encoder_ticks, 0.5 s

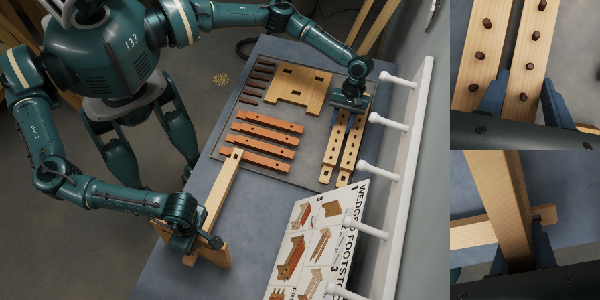R joints 86 5 -83 52 82 -93 8, 580 -34 960, 1 0 -100, 62 -79 1, 18. L joints 37 71 -39 60 103 -75 -74, 459 552 862, 26 -35 -90, -78 -62 2, 40. Torso joints 398. Base. Camera 888 -50 1863, -47 20 -86, 50 87 -7
3027,2106,1107,2643,2984,990,2145,18,2466,2861,1603,2734,3220,1199,1205,40,398,0,0,2048

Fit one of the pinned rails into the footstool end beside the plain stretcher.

3022,2111,1109,2645,2988,992,2140,0,2421,2992,1635,2950,3286,1216,1334,0,398,0,0,2048
